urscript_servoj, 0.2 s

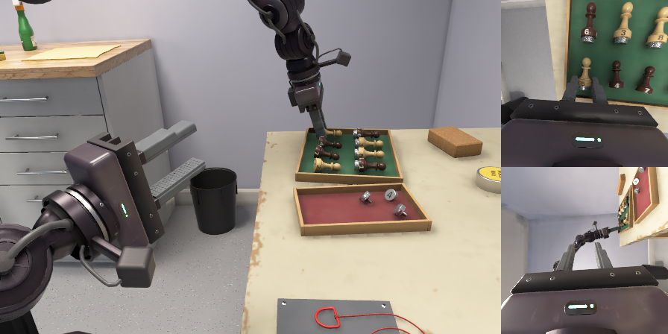R joints 46 15 -68 80 -22 37 -47, 452 219 181, -13 98 16, -2 15 -99, 38. L joints 27 112 -72 92 -34 6 -62, 282 695 26, 19 23 -96, 56 -82 -8, 26. Torso joints 691. Camera 803 -10 350, -67 61 -43, 69 72 -5
servoj([0.8071, 0.2652, -1.1953, 1.3944, -0.3904, 0.6376, -0.8220]) # right
rq_move(168) # right
servoj([0.4772, 1.9471, -1.2483, 1.6030, -0.5978, 0.1054, -1.0896]) # left
rq_move(196) # left
set_torso([0.691])

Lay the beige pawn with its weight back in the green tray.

servoj([0.8075, 0.2639, -1.1958, 1.3929, -0.3905, 0.6375, -0.8222]) # right
servoj([0.4746, 1.9424, -1.2463, 1.6005, -0.5983, 0.1026, -1.0931]) # left
rq_move(161) # left
